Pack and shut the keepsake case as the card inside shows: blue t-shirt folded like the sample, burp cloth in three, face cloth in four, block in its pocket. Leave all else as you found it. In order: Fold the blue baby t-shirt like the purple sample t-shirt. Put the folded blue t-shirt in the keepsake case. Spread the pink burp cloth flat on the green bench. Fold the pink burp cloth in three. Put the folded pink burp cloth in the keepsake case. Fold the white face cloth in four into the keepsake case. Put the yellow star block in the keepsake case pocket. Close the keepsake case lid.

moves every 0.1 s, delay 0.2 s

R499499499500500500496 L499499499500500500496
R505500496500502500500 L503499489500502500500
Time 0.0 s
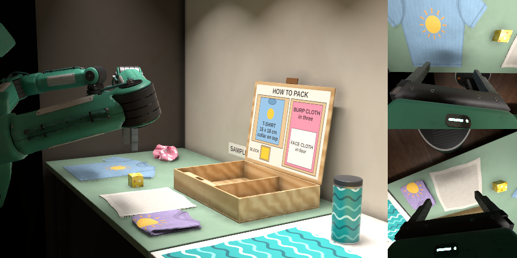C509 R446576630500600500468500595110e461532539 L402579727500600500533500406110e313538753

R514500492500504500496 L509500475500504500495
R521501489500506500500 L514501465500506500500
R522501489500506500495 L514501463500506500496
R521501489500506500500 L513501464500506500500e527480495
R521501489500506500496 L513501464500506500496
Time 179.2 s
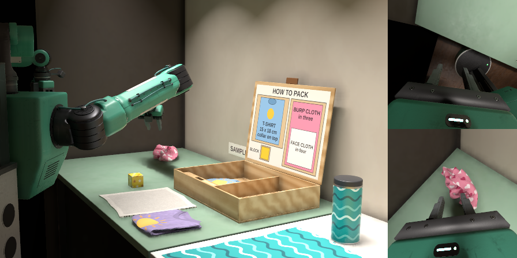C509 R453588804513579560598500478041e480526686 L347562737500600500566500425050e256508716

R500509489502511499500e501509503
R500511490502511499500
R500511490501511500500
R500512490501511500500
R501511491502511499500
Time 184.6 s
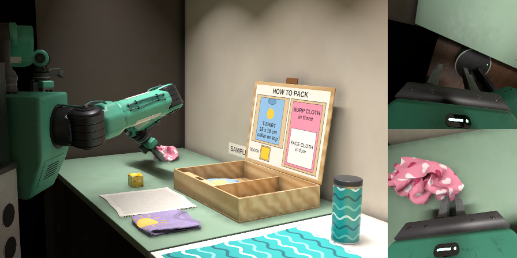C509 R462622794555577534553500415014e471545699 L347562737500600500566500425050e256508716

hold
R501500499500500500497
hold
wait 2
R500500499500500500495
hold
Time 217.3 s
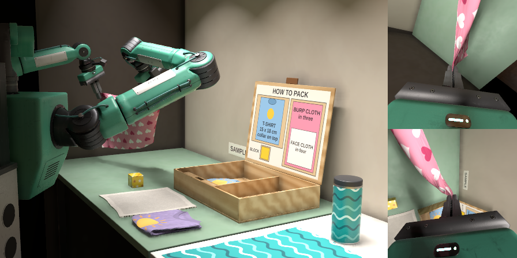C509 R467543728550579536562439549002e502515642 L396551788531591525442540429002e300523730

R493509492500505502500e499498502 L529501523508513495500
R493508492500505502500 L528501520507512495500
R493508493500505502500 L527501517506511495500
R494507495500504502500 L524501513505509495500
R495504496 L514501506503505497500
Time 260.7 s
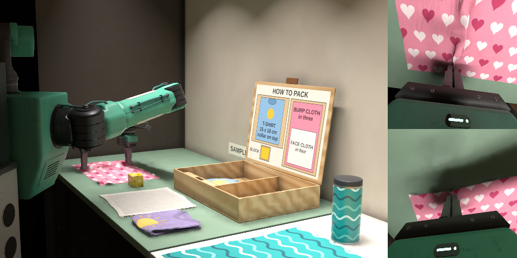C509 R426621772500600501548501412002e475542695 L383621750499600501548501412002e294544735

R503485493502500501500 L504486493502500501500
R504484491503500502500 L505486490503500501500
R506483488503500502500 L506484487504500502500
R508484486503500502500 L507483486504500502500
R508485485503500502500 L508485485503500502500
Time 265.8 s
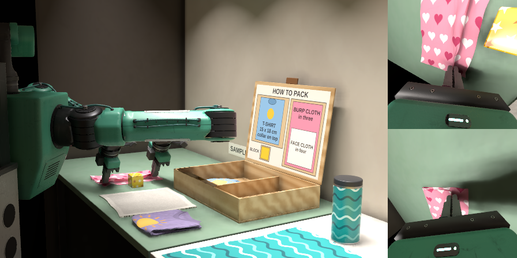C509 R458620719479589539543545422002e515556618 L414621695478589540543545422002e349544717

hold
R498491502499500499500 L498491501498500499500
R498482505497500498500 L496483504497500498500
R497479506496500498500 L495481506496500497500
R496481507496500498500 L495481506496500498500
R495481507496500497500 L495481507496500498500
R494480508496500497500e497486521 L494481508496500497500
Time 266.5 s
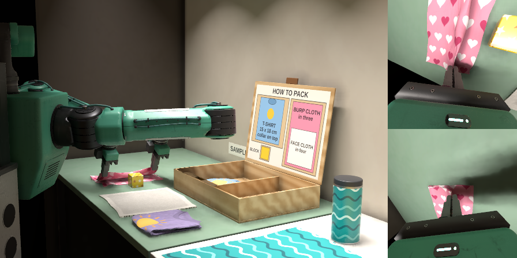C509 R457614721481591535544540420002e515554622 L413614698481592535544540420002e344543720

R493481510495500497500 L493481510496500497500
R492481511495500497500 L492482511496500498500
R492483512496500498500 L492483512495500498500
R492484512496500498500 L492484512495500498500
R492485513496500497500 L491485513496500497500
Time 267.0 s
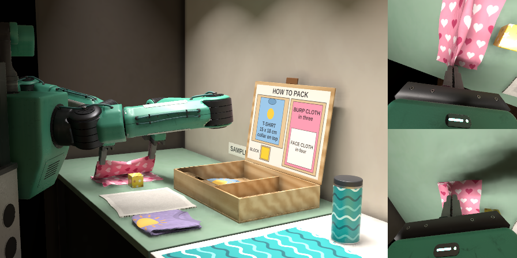C509 R454604727485595527546531417002e513547633 L410605703485595527546531417002e335539725

R491486513496500497500 L491487513497500497500
R490487514496500498500 L491488514496500498500
R491489514496500498500 L491489514496500498500
R490490515496500497500 L490490515496500498500
R490491515497500497500e487487525 L490491514496500498500
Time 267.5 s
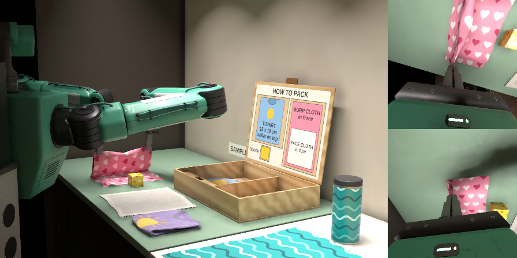C509 R450597734489597520547523415002e509541646 L406598710489597520547523415002e324538729

R493494509 L493495509
hold
R501498498500500500500
hold
hold
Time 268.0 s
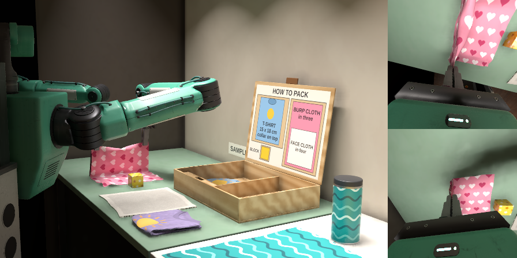C509 R447594740492598516548518414002e505536655 L403595716491598515547517414002e317539731

L498499500
hold
R499499499
hold
R499500498 L500499498
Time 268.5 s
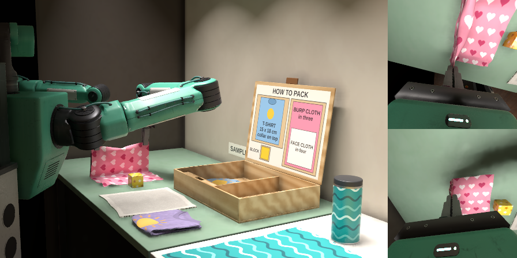C509 R447594740492598516548518414002e505536655 L403595716491598515547518414002e317539731

R503502493501500501500 L503501493502500500500
R506503487503500502500 L506503487503500501500
R508505483504500502500 L508505483504500502500
R508506484504500502500 L507506484504500502500
R507507485504500502500 L506507486504500502500e518497493
R505508486504500502500 L506508486504500502500
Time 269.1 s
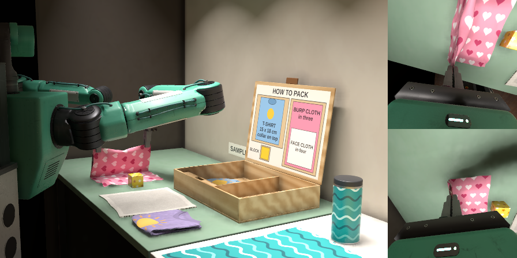C509 R449596735490598519547522415002e508539648 L405596711490598519547522414002e323538730

R505510486504500502500 L506510486504500502500
R506511487504500503500 L506511487504500502500
R506513487504500503500 L506512487504500502500
R506514487504500502500 L506514487504500502500
R505514489504500502500 L505515489504500502500
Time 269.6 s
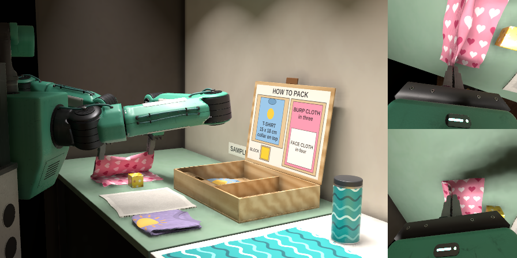C509 R453601728485595527546531417002e512546636 L409602704485595527546530416002e332538726

R504513490504500502500 L504514490504500502500
R503513491503500502500 L503513491503500502500
R502512492503500501500 L502512492503500501500
R502512494503500501500 L502512494503500501500
R502511494503500502500 L502511495503500501500
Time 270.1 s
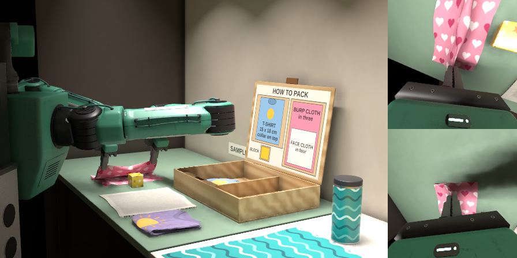C509 R456610722481592533544538419002e514552625 L412610699481592533545538419002e341541721

R502510495 L502511495503500501500
R501509495503500501500 L501510495503500501500
R501509496503500501500 L500509496502500501500
R500508497502500501500 L500508497502500501500
R500508497502500501500 L500507497502500501500e506514498
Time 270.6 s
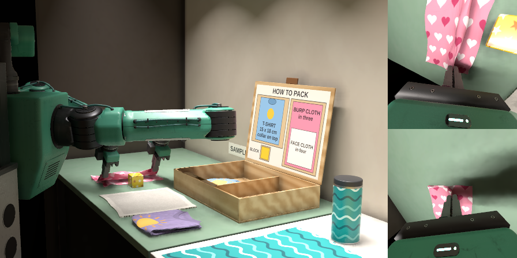C509 R458616720479590537544543421002e515555619 L414616696480590538544543421002e347543719

R500507498502500501500 L500506498502500501500e503523501
L500504498e502520501
R499500499 L499501499
hold
hold
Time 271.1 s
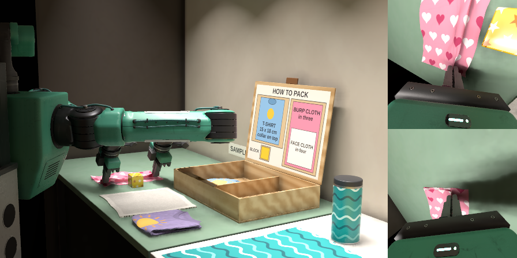C509 R459620719478588541543547423002e515556616 L414621695478588541543547423002e348551718

hold
R499498499500500500510 L499499499500500500510
L499499499499500500500
R500499499499500499500 L500499498
R500500498 L500500498499500499500
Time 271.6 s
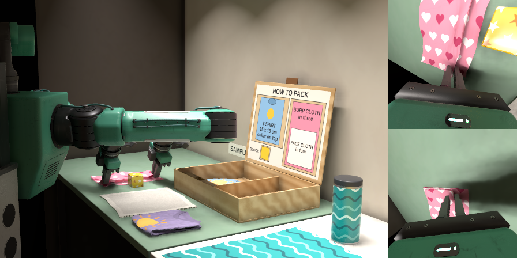C509 R459620718478588541543547422012e515556616 L414621695478589541543547423013e348551718

R500499497498500499500 L500500497498500498500
R501499496496500498500 L501499496497500498500
R501499495496500497500 L502499495496500498500
R502500494496500497500 L502500494496500498500
R503500493496500498500 L502500493496500498500
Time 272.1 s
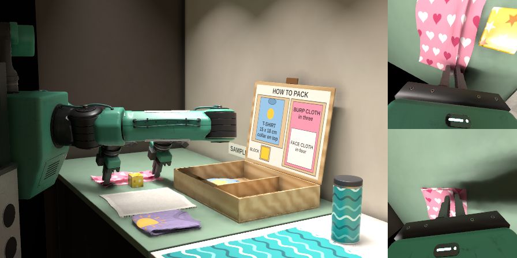C509 R459620717480591537544542420012e515556617 L415621693480591537544542421012e348552719

R503499493496500498500 L502500493496500497500
R503499493496500498500 L502500494496500497500
R502499494496500498503 L502499494496500498503
R502497495496500497500 L502497494496500498500
R501495495496500497500 L502495495496500497500
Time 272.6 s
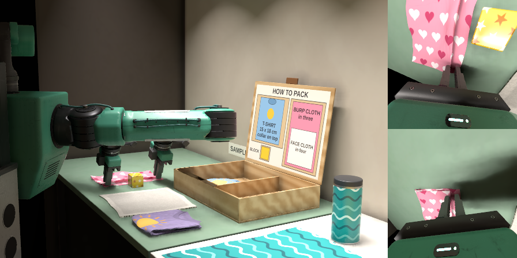C509 R461621714483594530545535418012e515556617 L417621691483594530545535418012e346555720

R500493496496500498500 L501493496496500497500
R500490497496500498503 L500491496496500498503
R500488498496500497500 L500488498496500498500
R499485499496500497503 L499486500496500497503
R498482501496500497500 L498482501496500497500
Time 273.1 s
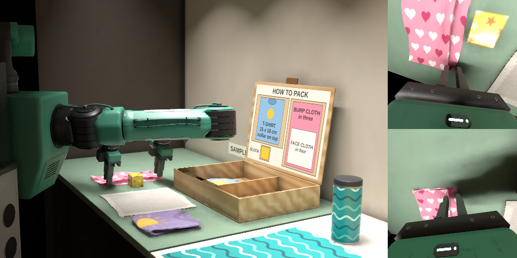C509 R462618712488597522547525415018e515554620 L418618688487597522547525415018e344556721

R498478501495500497500e498488514 L498479501495500498503
R498475502495500497500 L498475502495500498500
R497474503496500498500 L497475503496500497500
R497483502497500499500 L497483502498500498500
R498494500499500499503
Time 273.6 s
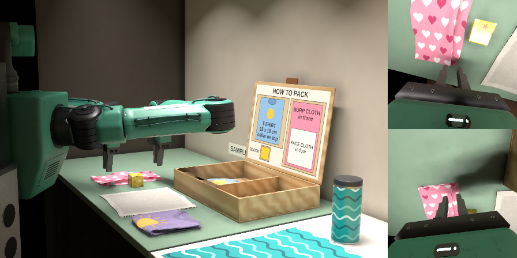C509 R462607713493599514548516414021e514550626 L418607689492599514548516413024e339554724

hold
hold
hold
hold
R498499500 L498499500
R498499501 L498499500 B500500499
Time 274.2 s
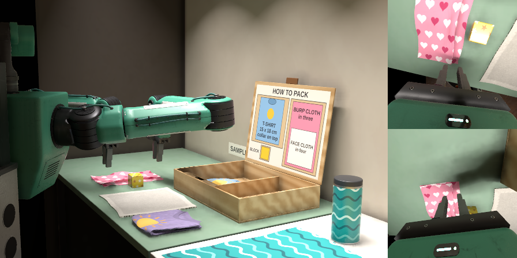C509 R461604713493599512548514413024e514548628 L417604690493599512548514413024e338553725

R497499502500499500500 L497499501 B500499498
R496499502 L496499501500499500500 B500499496
R494499503500499500500 L495499502 B499499495
R493498505500499500500 L494499503500499500500 B499499494
R491498506500498500500 L493499504500498500500 B499498493
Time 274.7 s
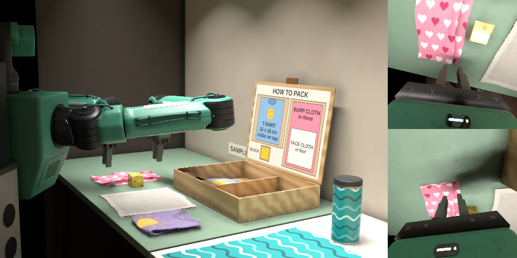C509 R461604714493599512548514413024e514548629 L417604690493599512548514413024e338553725

R491499507 L492500504500498500500e493496503 B499497492
R490499508500498500500e497494514 L492500505500498500500e491497504 B499497491
R489499508500498500500 L491499506500498500500 B499497489
R487499510500498500500 L489499506500498500500 B499497488
R486499511500497500500 L488499506500497500500 B499497487
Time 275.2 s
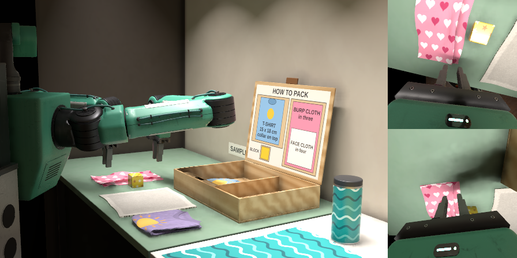C509 R461604714493599512548514414024e515546629 L417604690493599512548514413024e339552727

R485498512501497500500 L488499508500497500500 B498497486
R484499512501497500500 L487499508500497500500 B498496485
R484499513500497500500 L486499508500497500500 B498496485
R483499514500497500500 L485499509500497500500 B498496484
R481499515500496500500 L484499510500496500500 B498495482
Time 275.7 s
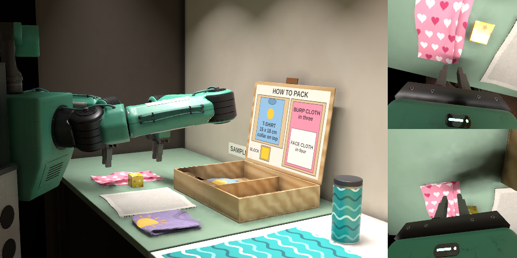C509 R461604714493599512548514414024e515543629 L417604690493599512548514413024e340552729

R480498516500496500500e491492526 L484499510500496500500 B498495481
R481499517501496500500e490490526 L484499510500496500500 B498495481
R479499517501496500500e491494525 L482499511500496500500 B498495480
R478498517500496500500 L482499512501496500500 B498495480
R478499518500496500500 L482499512500496500500 B498495479
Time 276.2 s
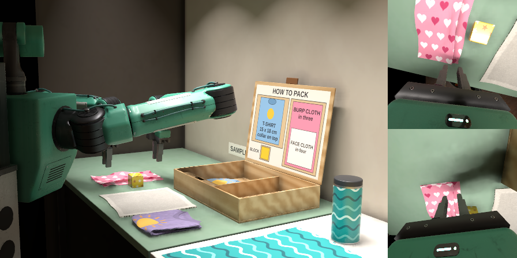C509 R461604714493599512548514414024e515539630 L417604690493599512548514413024e342553733

R477499519500496500500 L481499512500496500500 B498494478
R477499519500496500500 L480499512500495500500 B497494477
R477499519501495500500 L480500512500495500500 B497494477
R476499520501495500500 L480499513500495500500 B497494477
R475499521500495500500e485496531 L480499513500495500500 B498494477
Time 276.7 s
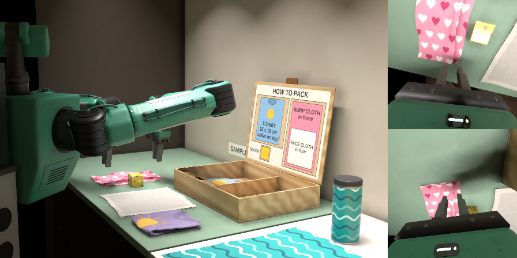C509 R461604714493599512548514413024e514537630 L417604690493599512548514413024e344553736

R475499521500495500500 L480500514500495500500 B498494476
R475499521500495499500 L479500514500495500500 B497494475
R474499521500495500500 L479499513500495500500 B497493475
R474498520501495500500 L478498513501495500500e476496507 B497493476
R475499521501496500500 L479499514501495501500 B497494476
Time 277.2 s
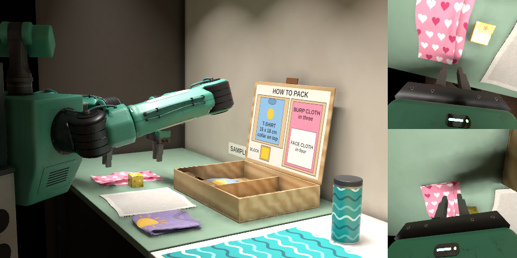C509 R461604714493599512549513414024e512535629 L417605690494599512548513414024e347554740

R474500522500495500500 L479499514500495501500 B497494475
R474499522500495500500 L478499514500495500500 B498494475
R475499521501495500500e483499527 L479500514500495500500 B498493476
R475499521501495500500 L480499513500496500500 B497493476
R475498520500495500500 L480499513500496500500 B497494476
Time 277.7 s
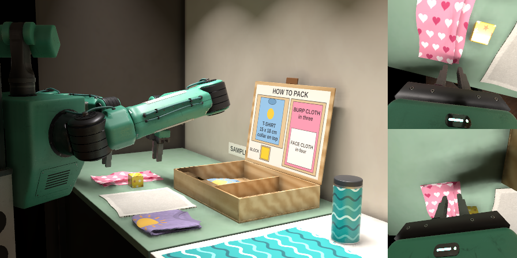C509 R461604714493599512548514414024e509536627 L417604690493599512549514414024e349553742

R475498519500495500500 L479499513500495500500 B497494476
R476499520501496500500 L479499513500495500500 B497494476
R477500520500496500500 L481499512500495500500 B497494477
R477499519500495500500 L482499512500495500500 B498494477
R477499519501495500500 L481500512500496500500 B498494478
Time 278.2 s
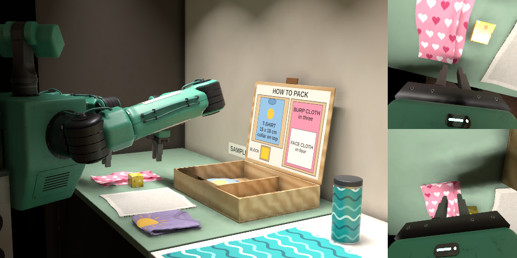C509 R461604714493599512548514413024e505536625 L417604690494599512548514413024e351554744

R479499518501496500500 L482500512500496501500 B498495479
R479499517500496500500 L482499511500496501500 B498495479
R479499517500496500500 L483499511500496500500 B498495479
R480500517500496500500 L484499511501496500500 B497495481
R482499516501496500500 L485499510501496500500 B497495482
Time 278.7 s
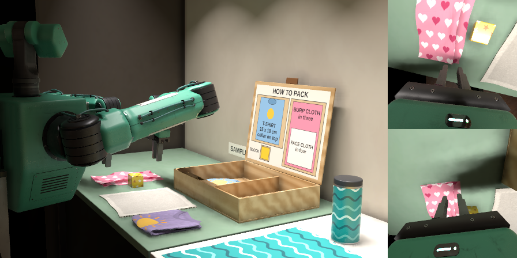C509 R461604714493599512548514414024e501537623 L417604690493599512548514413024e352554746

R482498514501497500500 L485499509500496500500 B498495482
R483499513500497500500 L486499508500497500500 B499495483
R484500514500497500500 L487500508500497500500 B499496484
R485499513501497500500 L488500508500497500500 B498496485
R486499511501497500500 L488499507500497500500e484497501 B498496485
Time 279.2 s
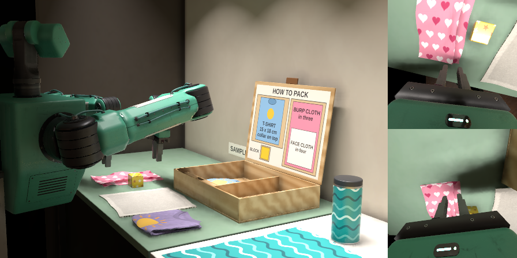C509 R461604714493599512548514414024e496539621 L417604690493599512548514413024e352555746

R486499509500497500500 L489498505500497500500 B498496486
R489499509500498500500 L491499505 B499497488
R489499509500498500500 L491499506500498500500 B499497489
R490499508500498500500 L492499506501498500500 B499498490
R491499506501498500500 L493499504501498500500 B499498491
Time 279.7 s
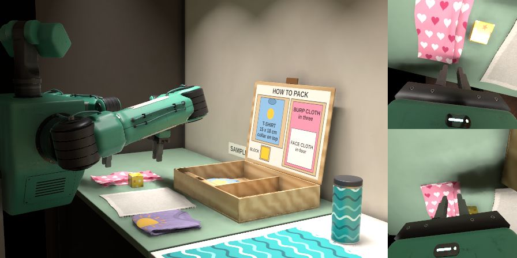C509 R461604714493599512548514413024e492540619 L417604690494599512548513413024e352554746

R492498505 L494499502500498500500 B499498492
R494499504500499500500 L495499502 B499498494
R495499503500499500500 L496499502500499501500 B499499495
R496499503 L496499502 B500499496
R497499502500499499500 L497499500500499500500 B500499497
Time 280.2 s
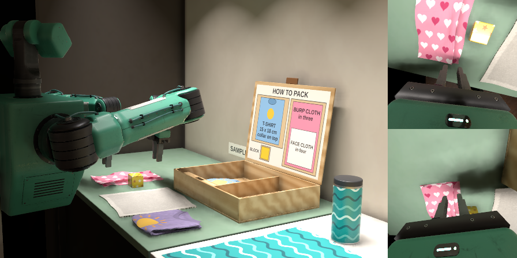C509 R461604714493599512548514413024e489541618 L417604690494599512548514413024e352555746

R498499500 L499499499
hold
hold
hold
R497499497501496500500 L498499503499504499500
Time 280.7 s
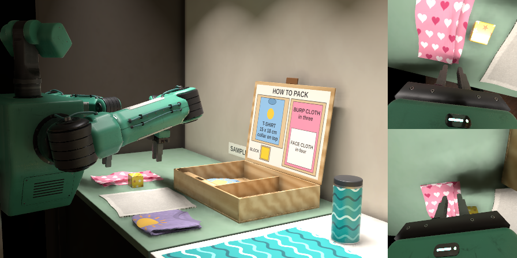C509 R461604714494599512549514414024e488541618 L417604690493599512548514414024e352555745

R494498495501493499500 L495499507498508499500
R492497495501491499500 L494499509498510499500
R492497495501491499503 L495499509498510498503
R492499495502491499500 L495499509498509498500
R493498495502492499500 L495499508498509499500
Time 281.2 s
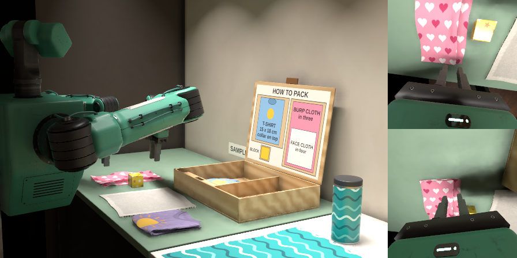C509 R458604713493599513558514420024e489541617 L415604694496599510538510408024e346555746

R493498495501492499500 L495499508498510499500
R493498495501491499500 L495499508498510498500
R492499495501491499500 L496499508498509498500
R492499495501491499500 L496499507498509499500
R492498495501492499500 L496499507498510499500
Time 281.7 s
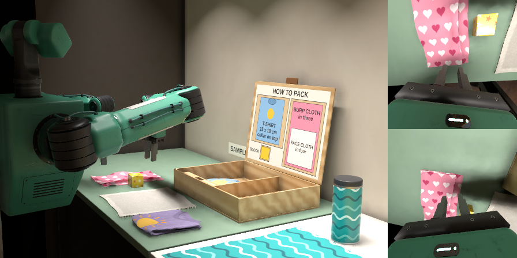C509 R455603711493599514569515429027e490540616 L413604699500600506522506403027e335557745

R492498495502492499503 L496499507498510498503
R492498495502491499500 L495499507498509498500
R492499495501491500500 L496499507498509499500
R492499495501491500500 L497499507498509499500
R492499495501492499500 L497499506498509498500
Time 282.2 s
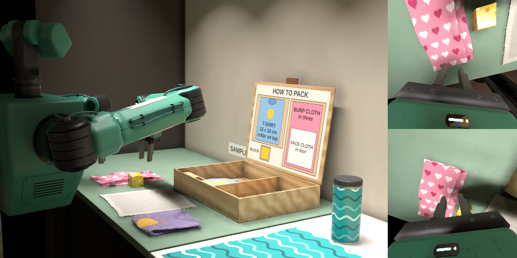C509 R450603709493599515580515442030e491540615 L411604703504600501504501400030e326558744

R492499495502492499500 L496499505498510498500
R491498495502491499500 L496499505498510499503
R492499495501491499503 L497499505498509499500
R492499495501491499500 L497499505498509498500
R492499495501491499500 L497499505498510498500
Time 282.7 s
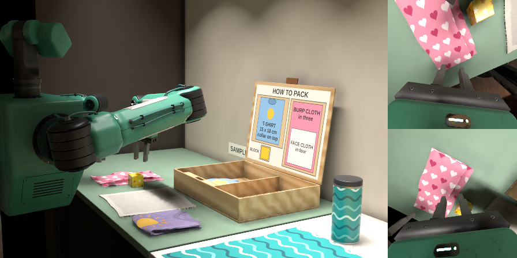C509 R446603707492598517589515457030e491540615 L409604707506600496486497401034e319558742

R491499495501492499500 L497499504498510499500
R491499495501492499500 L498499504498509499500
R492499495502491499500 L498499504498509498500
R492499495502491499500 L498499503498509498500
R491499495501492499503 L498499502498510499503
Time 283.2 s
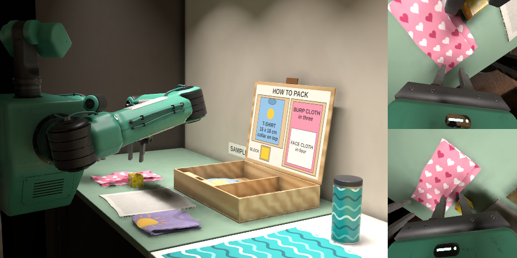C509 R441603705491598517596513474033e491540615 L407605711508599490467493406033e314559741

R491499495501492499500 L498499502498510499500
R490499495501491499500 L498500503498510498500
R486500493502488499500 L498500503499511497500
R481501491503486498500 L498501504499513496500
R478503490503485498500 L499502504499514495500
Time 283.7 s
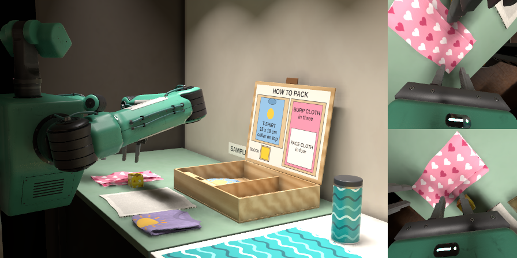C509 R436603703490598518599511491036e491540615 L406605713509598484449491415036e311560740

R476504489502484497500 L499504504498514495500
R476506489502484497500 L498505503498514495500
R477507490503485498500 L498506503499514495500
R479509491503485498500 L499507502499514495500
R482510492502484497500 L500508501499513495500e497498499
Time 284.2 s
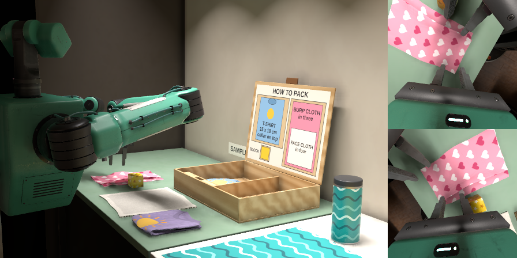C509 R423606698490597520598506521036e489541617 L405607716513597478427494431036e307560738

R486510494502484497500 L500508501499513496500
R491511496502486498500 L500508500499513496500
R496514497502491499500 L500512499499508497500
R499516498 L500515499
R500516498 L499515499
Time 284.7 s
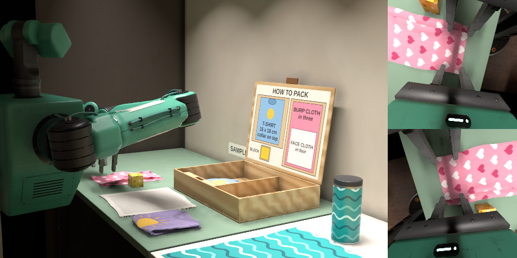C509 R416612696488597521588500547036e487544619 L405612717515595473413500451036e305560737

R499516499 L500514498
R499513499 L500511499
R500509498 L500508499
R500505498 L499505499
R500503499 L500503498
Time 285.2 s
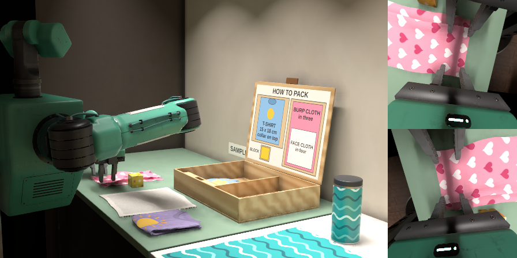C509 R416620696488597521588500548036e487549620 L405620717515595473412500452036e304562737

R500501499 L500501499
hold
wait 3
L500499498
R501499498 L501499497
R501499497
